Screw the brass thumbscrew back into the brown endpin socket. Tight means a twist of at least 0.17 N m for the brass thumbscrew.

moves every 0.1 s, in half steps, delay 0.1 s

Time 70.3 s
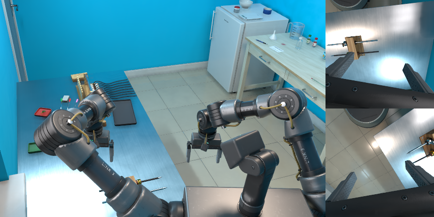C534 R553737507500600500400500496110e606641474 L447728491500600500400500496110e438646430

hold
Re505504507
Re511512517
Re513516525
Re513516523
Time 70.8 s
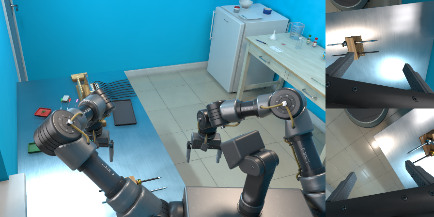C534 R553738507500600500400500496110e607642475 L447728491500600500400500496110e438646430

hold
hold
hold
hold
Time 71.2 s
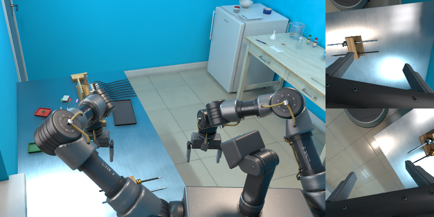C534 R553738507500600500400500497110e609644478 L447728492500600500400500496110e438646430

hold
hold
B500500496
B500500489
B500500481
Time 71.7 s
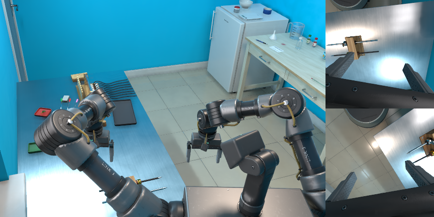C534 R553738507500600500400500497110e609644478 L447728492500600500400500497110e438646431

B500500472
R504500501 L505498502 B500500464
R504500501 B500500457
B500500451
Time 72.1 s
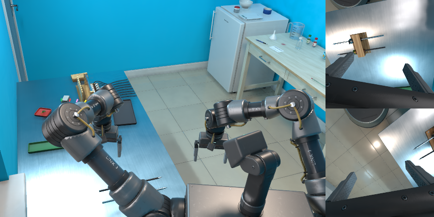C534 R562738508500600500400500505110e615644475 L456728502500600500400500505110e441646441

B500500444
B500500437
L503500501 B500500432
R504500501 B500500430
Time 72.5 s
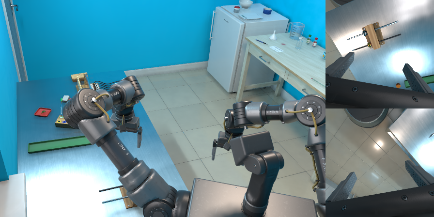C534 R582737508500600500402500522110e629644466 L475728520500600500402500522110e451646463

B500500426
B500500422
B500500419
L502498499 B500500418
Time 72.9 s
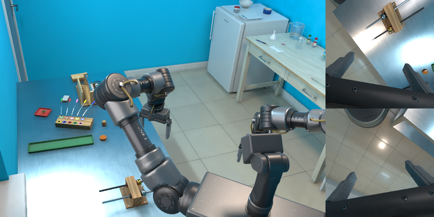C534 R607738503500600500410500543110e643644452 L506728539500600500410500543110e470646489

B500500419
B500500419
L499500498 B500500420
B500500424
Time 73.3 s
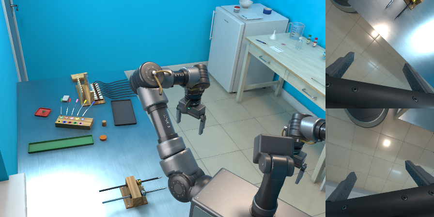C534 R634738491500600500424500564110e656644432 L545728551500600500424500564110e497646511

B500500425
B500500430
B500500434
B500500440
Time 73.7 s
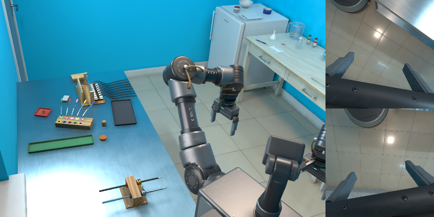C534 R654738475500600500440500580110e662644412 L581728553500600500440500580110e526646525

B500500445
L497500499 B500500453
B500500458
R498500501 B500500466
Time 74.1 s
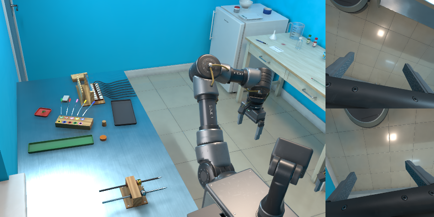C534 R666738459500600500455500589110e664644397 L608728549500600500455500589110e548646531

L498498501 B500500474
B500500483
R497498503 L496500501 B500500491
B501500499
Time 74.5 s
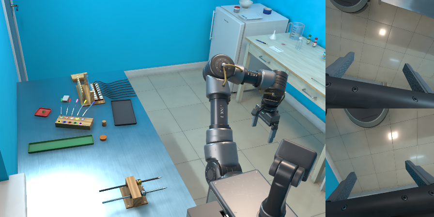C534 R671738451500600500462500593110e663644389 L620728545500600500462500593110e559646533

R498500501 B505500505
B510500512
B516500518
B522500523
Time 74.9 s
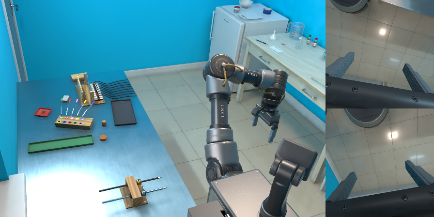C534 R672737453500600500461500592110e665644391 L620728547500600500461500592110e560646534

B527501528
R501500502 L501500502 B532501534
L499500503 B536501538
B540502543
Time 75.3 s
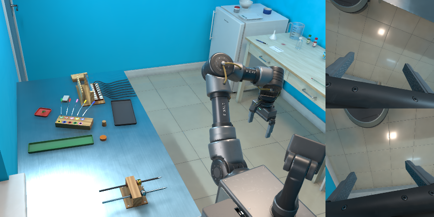C534 R678738467500600500454500589110e676644404 L618728555500600500454500589110e558646537

L500500500 B546502549
B550502551
R501502504 B554503556
B557503560
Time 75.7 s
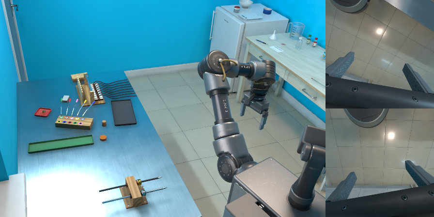C534 R684737489500600500441500581110e691644427 L611728568500600500441500581110e556646542

L496500501 B560503562
B563504565
B567505571
B568505570
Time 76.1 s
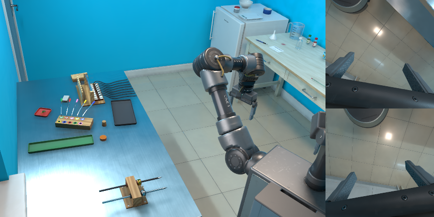C534 R687737522500600500427500568110e706644462 L600728585500600500427500568110e551646548

R499500503 B570505571
B571505572
B572505575
L497500499 B573506577
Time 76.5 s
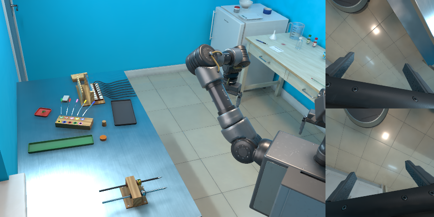C534 R683738559500600500413500550110e714644505 L584728601500600500413500550110e544646554

B573506576
B574506575
B571505572
B571505572
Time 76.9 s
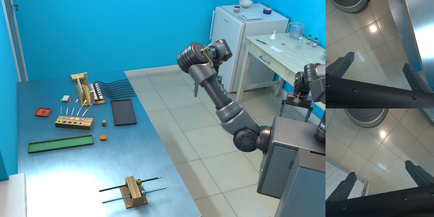C534 R669737596500600500404500528110e713644551 L563728614500600500404500528110e535647558

B569505571
B567505570
B564505567
B562505564
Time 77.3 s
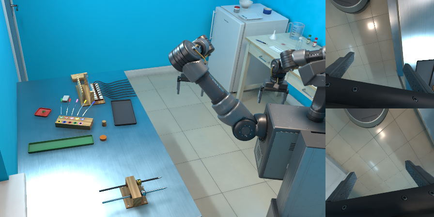C534 R648738627500600500400500505110e701644594 L542728621500600500400500505110e527647560

B561504561
B557504556
B553504554
L500500500 B548503548
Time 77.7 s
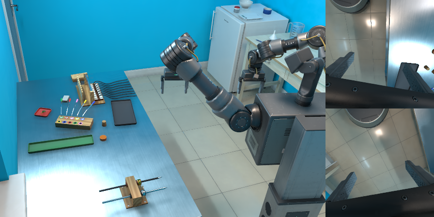C534 R625737650500600500401500485110e683644628 L521728623500600500401500485110e519647560

B544503542
B540502539
L502498499 B536502533
B531501528
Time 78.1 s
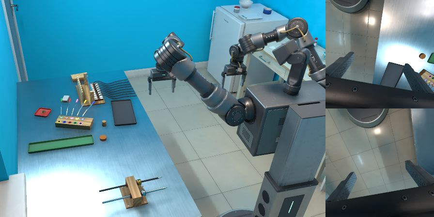C534 R604738664500600500404500471110e666644650 L506728621500600500404500471110e513646559

R502500499 B525501522
B521501517
R504498499 L504498499 B515501511
B509501507
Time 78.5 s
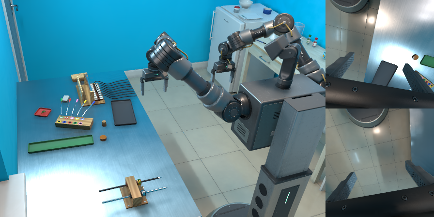C534 R592738671500600500407500463110e654644662 L497728620500600500407500463110e510646559

B504501503
hold
hold
hold
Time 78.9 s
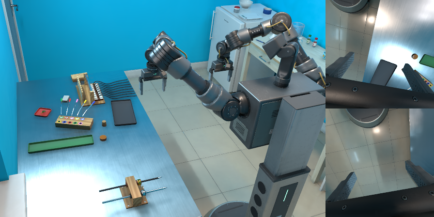C534 R590738673500600500407500462110e652644665 L496728621500600500407500462110e509646561

hold
hold
hold
hold
